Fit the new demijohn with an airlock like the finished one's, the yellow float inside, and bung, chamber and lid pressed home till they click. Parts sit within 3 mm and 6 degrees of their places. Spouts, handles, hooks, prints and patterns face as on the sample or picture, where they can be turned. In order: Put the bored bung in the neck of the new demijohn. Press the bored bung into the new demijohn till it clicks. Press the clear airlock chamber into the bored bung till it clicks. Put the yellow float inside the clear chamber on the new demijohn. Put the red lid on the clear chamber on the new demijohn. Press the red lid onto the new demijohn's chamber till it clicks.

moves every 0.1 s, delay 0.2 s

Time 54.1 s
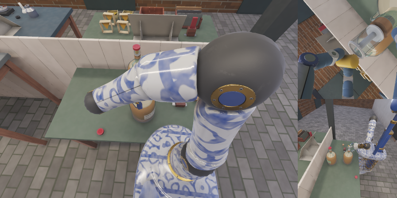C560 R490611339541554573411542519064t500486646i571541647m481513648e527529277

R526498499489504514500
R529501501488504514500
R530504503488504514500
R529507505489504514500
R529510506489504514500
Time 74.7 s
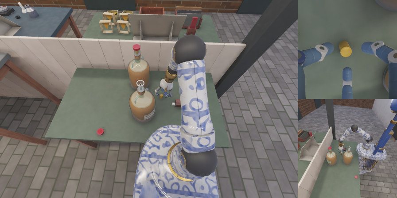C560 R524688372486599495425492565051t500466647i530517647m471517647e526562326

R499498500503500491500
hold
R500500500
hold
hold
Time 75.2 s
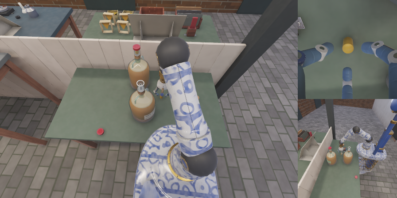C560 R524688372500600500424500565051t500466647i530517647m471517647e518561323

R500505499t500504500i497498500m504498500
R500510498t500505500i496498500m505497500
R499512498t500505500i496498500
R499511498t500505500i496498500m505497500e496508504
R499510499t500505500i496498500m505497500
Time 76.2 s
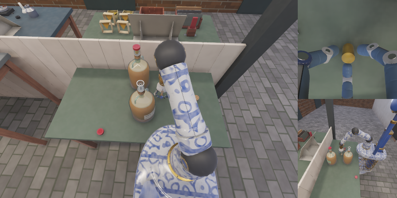C560 R524694371500600500424500565030t500477647i522513647m481511647e517565326

R500500500t500505500i495498500m505497500
Rt500505500i495498500m505497500
Rt500505500i495497500m505497500
Rt500502499i496498498m504498498
Rt500505497i492495496m508495495
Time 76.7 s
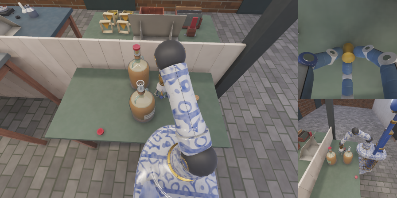C560 R524694371500600500424500565018t500484647i517510647m487508648e517565326

Rt500508495i488493493m512493492
hold
Ri489494494
R500498500m511495494
R500492500500499500500
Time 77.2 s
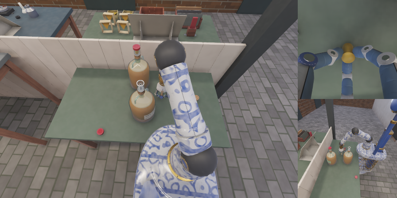C560 R524694371500600500424500565016t500484646i516509647m488507646e517565326

R500483500
R499470499500497500500
R497459497500495500500
R495451495500493500500
R495447493499492500500
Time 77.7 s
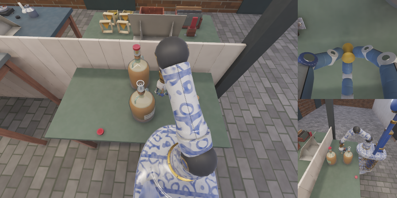C560 R523685371500600501422499563016t500484646i516509646m488507646e517560322

R494445491499491500500
R493445489499491500500e504472465
R493446487499490499500
R492446487499490499500
R491446486500490500500
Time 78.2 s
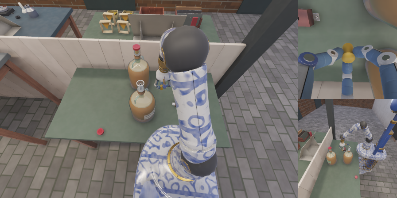C560 R520656366500600500413499549016t500484646i516509646m488507646e519543305

R490447485499490500500
R487448484499490500500
R485449483499490500500
R482450481499490500500
R478452481499490500500
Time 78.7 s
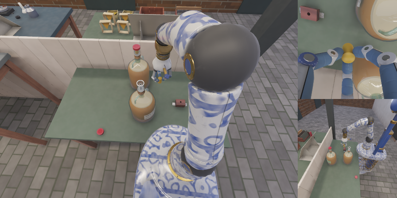C560 R515627358500600501405500532016t500484646i516509646m488507646e527532286

R473456479499489500500
R468462477499488500500
R464473477500489500500
R463485479500490500500
R471497484499491500500
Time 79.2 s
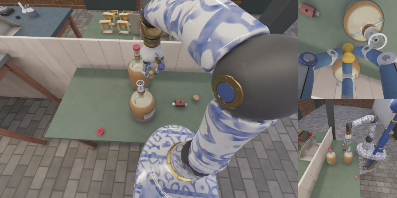C560 R501604346500600501401500512016t500484646i516509646m488507646e533528273

R481506490499494500500
R491506496
R497503499
hold
R500500500500499501500
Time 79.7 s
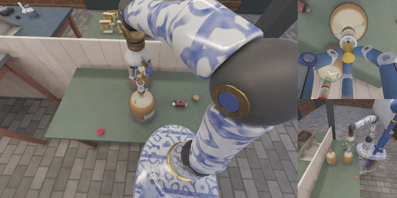C560 R490603340501600500400501502016t500484646i516509646m488507646e532528272

hold
R501499500500500500500
R501500500
R500503500499500500500
R500506500498500501500m510494494
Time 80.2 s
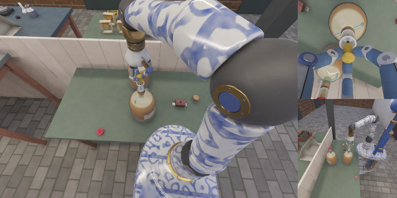C560 R490603340500600500400500501016t500484646i516509646m488507646e532528271

R501507500
R501507500499500500500
R500509499
R500511500
R500510500
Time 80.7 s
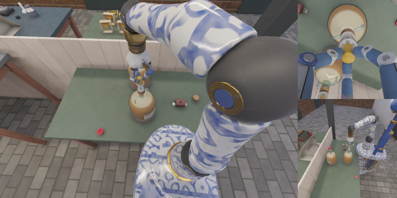C560 R490607339500600498400500501016t500484646i516509646m488507646e531528273

R500508500
R500507500
R500505500
hold
hold
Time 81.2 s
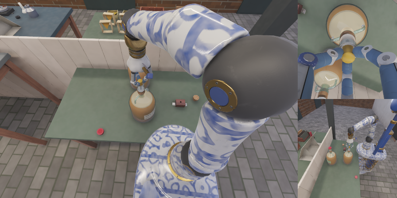C560 R490612339500600498400500501016t500484646i516509646m488507646e530528274

hold
R500500500t500504498i494497497m505497497
Rt500501500i499500500m501500500
Rt500499500i501500500m499500500
Rt500498500i502501500m499501500
Rt500498500m498501500
Rt500497500i502501500m498501500
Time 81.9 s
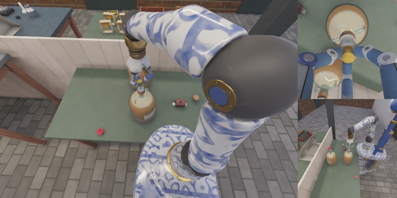C560 R490612339500600498400500501018t500483647i517510647m487507647e530528274

Rt500496500i503502500m495503500
Rt500496500i502501500m495503500
Ri501501500
hold
Rm499501500
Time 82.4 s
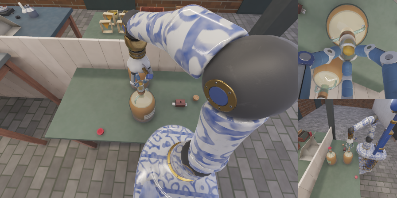C560 R490612339500600498400500501027t500479646i520511647m482510647e530528274

hold
hold
R500493498t500494500i504502500m495503500
R497486495t500489500i509505500m490506500
R491485484t500484500i514508500m486508500
R483490473t500484500i514508500m486508500
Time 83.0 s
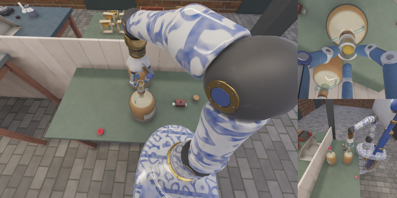C560 R489609338499600498400499501038t500473647i523513647m477513647e531528273

R476500466m490506500
R471511464500500500500
R468522468
R468529474500500500500
R468536480
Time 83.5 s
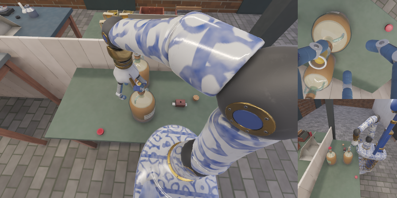C560 R478610323500600499400500501069t500457647i537521647m463521647e533527268

R469539485
R470541490501500501500e470508510
R471542493e467510510
R471543494e465513512
R471543495
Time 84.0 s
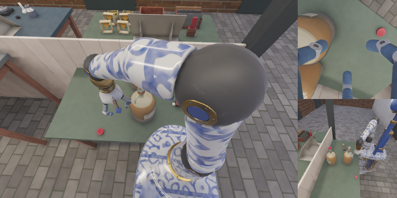C560 R461631314500600499400500501070t500457647i537521647m463521647e521530272

R470543496
R469542497
R470542497
R470542496501500501500
R469542495
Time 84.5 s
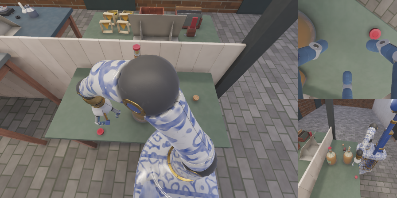C560 R443656311501600499400501501070t500457647i537521647m463521647e497542280

R469542494
R471542493
R472543492
R476541492501500501500
R481538493e476531496
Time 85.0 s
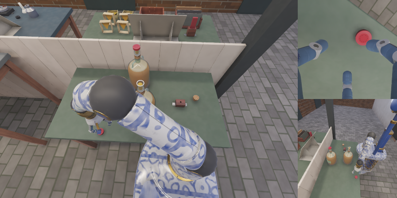C560 R428677307501600499400501502070t500457647i537521647m463521647e482556283

R487529496
R493520498
R498510500
hold
hold
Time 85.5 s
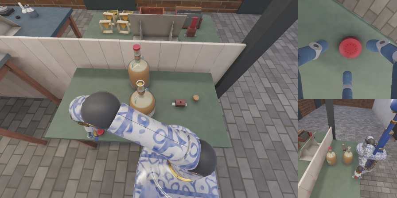C560 R421693304500600500400500502070t500457647i537521647m463521647e471571282

hold
R500500500
R500501500t500503500i497499500m503499500
R500504499t500505500i496497500m504498500
R500508498t500505500i496497500m504498500
R499511498t500505500i496497500m504497500
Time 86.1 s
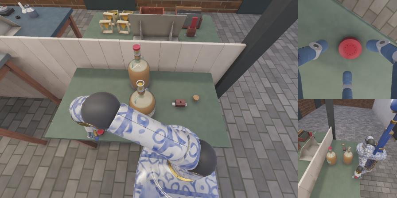C560 R421694304500600500400500502069t500457647i537521647m463521647e471571283

R500511498t500505500i495498500m504497500
R500509499t500505500i495498500m504497500
R500506500t500505500i495498500m505497500
R500503500t500505500i495497500m505498500
Rt500505500m505498500
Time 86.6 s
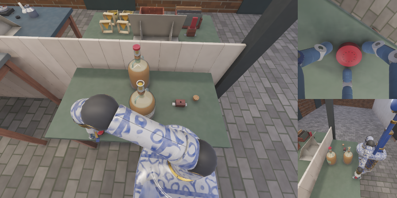C560 R420699303500600500400500502054t500465647i530518647m469518647e469575283

Rt500505500i495497500m505498500
Rt500505500i495497500m504497500
Rt500505500m504497500
Rt500504499i494497498m506497498
Rt500513495i482490492m518490492
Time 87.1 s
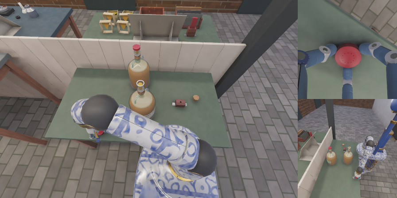C560 R420699303499600500400499502042t500472647i526515647m475515647e469575283

Rt500522489i471483483m528483483
Rt500525487i468482480m531482480
Ri469482481m530483481
R501499500m530483482
R501493500
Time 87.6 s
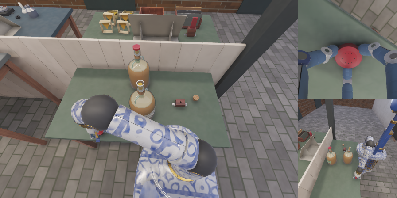C560 R420699303500600500400500502037t500475646i524514646m477513646e469575283

R501484501
R505473503
R509464505500501500500
R515457508
R521454511500501499500
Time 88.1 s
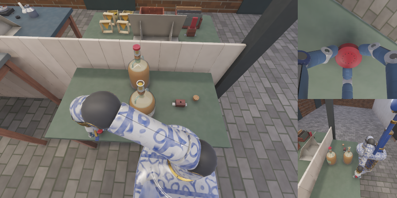C560 R422691304499600500400499502037t500475646i524514646m477513646e472570283

R524454512500502499500
R526455512
R527455512500502499500
R527455513m531484482
R526454512499502499500
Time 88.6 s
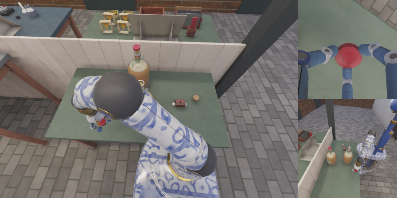C560 R434667310499600500400499504037t500475646i524514646m477513646e486552282

R526454512499502499500
R525454512500502500500e530480489
R525454511500502499500
R525454511500502499500
R526455512500502499500
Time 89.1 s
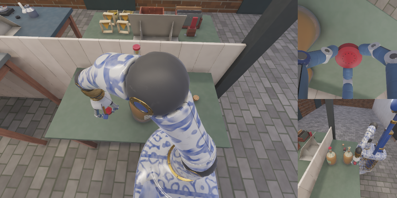C560 R448642317499600500400499508037t500475646i525514646m477514646e504538278

R528456513499503499500
R529457514
R531459516500502500500
R533462518500503500500
R537468520500503499500
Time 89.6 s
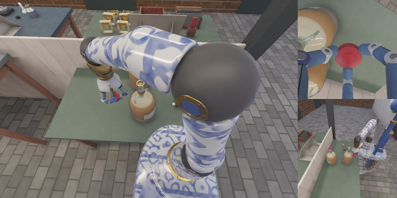C560 R463618324499600500401499512037t500475646i525514646m477514646e520530273

R539475522500502499500
R539485523500502499500
R537494522500502499500
R527503516500502499500
R517507510
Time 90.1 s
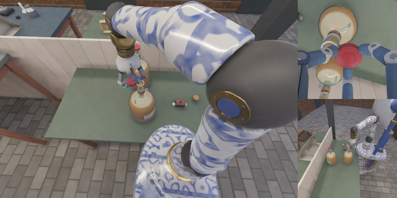C560 R484605335499600500401499516037t500475646i525514646m477514646e530528271

R508506505
hold
hold
hold
hold
R501503500
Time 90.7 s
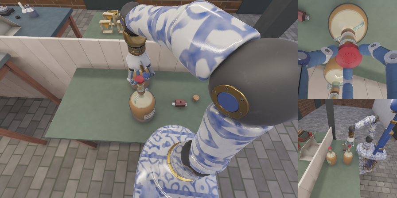C560 R490607339500600500402500518037t500475646i525514646m477514646e532528271

R501506499
R501508499501500500500
R500508500
R500508500
R500508500
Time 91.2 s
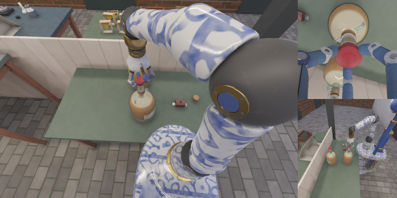C560 R490609339500600501402500518037t500475646i525514646m477514646e532528271

R500509500
R501510500
R500510500
R500509499
R500510499t500522489i468483481m530484482
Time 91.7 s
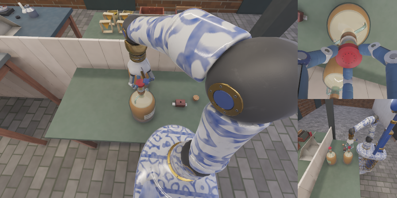C560 R490614339500600501402500518037t500475646i525514646m477514646e531528272

R500513500
R500514500t500522489i469482482m530482482
R500514500
hold
hold
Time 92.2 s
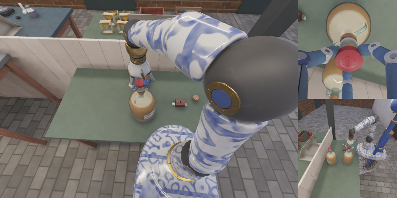C560 R490617339500600502402499518036t500476645i524513645m476513645e530528273

Ri473487485m527487484
hold
Rt500514494i479490490m522489489
R500501500t500505498i492496497m508496497
R500500500t500499500i500500501m500500501
Rt500499500i501500500m499501500
Rt500499500i501501500m499501500
R499500500t500498499i501501499m499501499
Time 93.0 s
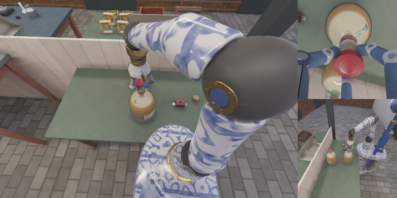C560 R490618339500600501402500518031t500478644i522510645m478510645e530528273

R498498500t500494500i504503500m496503500
R499493500t500490501i506505501m494505501
R500489500t500490503i505505502
R500487500t500494502
R500488500m499502501
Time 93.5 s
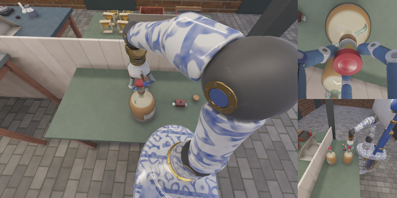C560 R490617339500600501402500518042t500472644i526513645m474513645e530528273

R500493500
Ri501501500
hold
hold
Rt500504500i496498500m504498500
hold
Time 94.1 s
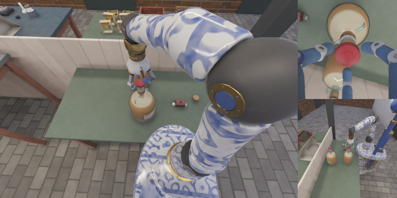C560 R490613339500600501402500518052t500466646i530517646m471517646e531528272

Rt500504500m504498500
Rt500504500i496498500m504498500
Rt500504500i496498500m504498500
Rt500504500m504498500
Rt500503499i495497498m505497498
Rt500513495i483490492m517490492
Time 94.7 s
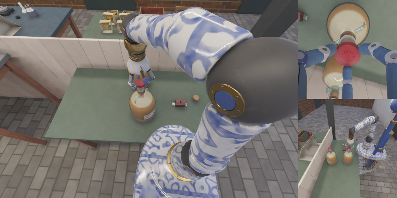C560 R490613339500600501402500518041t500472646i525514647m475514647e531528272

Rt500522490i472484484m528484484
Rt500523489i471484483m529483482
R501502500t500515493i478488488m522488487
Ri478487488m523487487
Rt500516492i478486487m523486486
Rt500517492i477485486m524485485
